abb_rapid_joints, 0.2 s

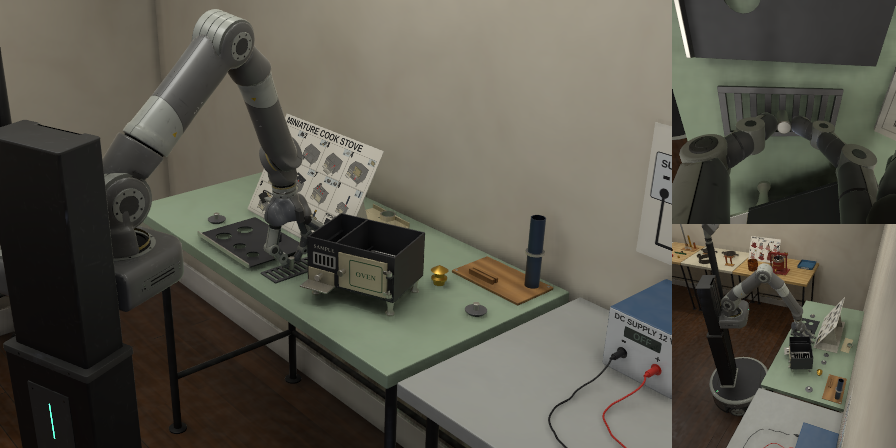R joints 18 41 14 112 -31 29 27, 581 -62 40, 9 -3 -100, 93 -35 9, 14, tips 0 -19 176, 30 125 157, 0 18 178, -30 125 157. Torso joints 788. Base. Camera -1129 -1229 1057, 78 47 -41, 52 -86 0
MoveAbsJ [17.8,41.1,13.7,111.5,-31.1,28.9,26.8], vmax, fine, tool0;
g_MoveTo 14.0;
Set_thumb [0.0,-19.4,176.0];
Set_index [30.3,124.6,157.0];
Set_middle [0.0,17.8,177.8];
Set_ring [-30.3,124.9,156.7];
Set_torso [788.1];
Set_base [0.0,0.0,0.0];

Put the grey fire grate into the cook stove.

g_MoveTo 6.6;
Set_thumb [0.0,-13.0,174.1];
Set_index [30.3,123.3,158.1];
Set_middle [0.0,9.4,175.1];
Set_ring [-30.3,122.9,158.2];
Set_base [-0.2,0.0,0.0];
